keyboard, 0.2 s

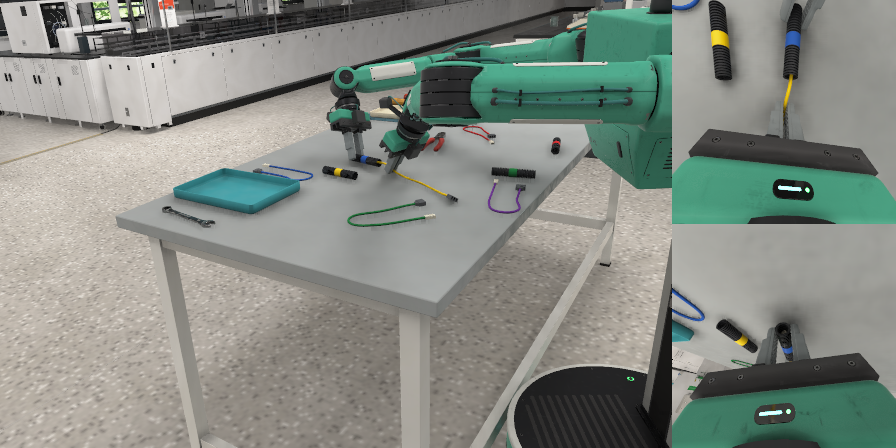R 28 443 1512, 11 85 -51, 74 27 62, 20. L 113 447 1401, -32 83 46, 81 -2 59, 4. Base. Camera 466, -2 39 92, 100 6 0

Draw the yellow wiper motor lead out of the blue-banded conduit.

R> x20 L> d8 s9 x4
